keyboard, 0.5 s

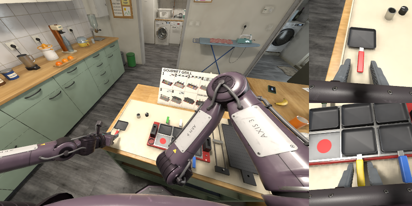R 124 614 185, 14 85 51, 96 0 -27, 30. L -262 612 308, 16 77 62, 97 0 -24, 44. Base. Head 3 46. Camera 666, 0 72 69, 100 0 0

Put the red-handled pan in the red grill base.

R> d7 r27 w9 q2 L> d4 f16 w13 x40
